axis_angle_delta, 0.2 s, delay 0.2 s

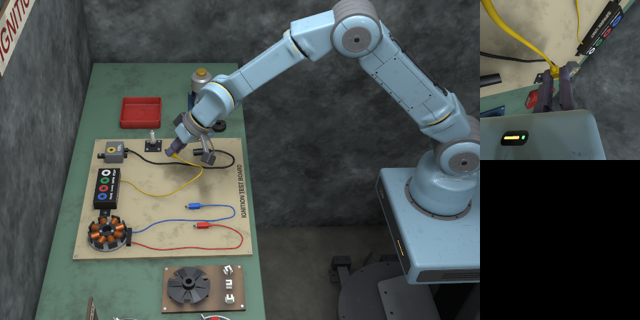R 733 -61 80, 60 5 -80, 59 65 48, 10. Camera 668 916 977, -7 -72 -69, -100 6 4

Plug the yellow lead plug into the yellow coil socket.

position: 2.6 -1.9 1.3; rotation: 0.63 -0.15 -0.76 35.5; gripper: 0.0
